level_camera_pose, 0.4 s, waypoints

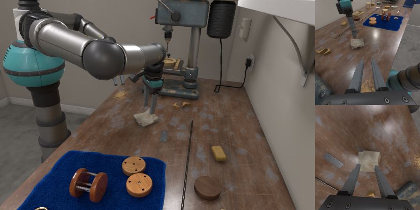R -18 398 744, -9 98 15, -50 -17 85, 44. L -162 365 915, 30 62 -73, -92 -1 -39, 22. Camera 466, 2 46 89, 100 -4 0
R495599436491598515450483585044 L459591479530562427408499461022

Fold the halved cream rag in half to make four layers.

R495598438500600501449499586044
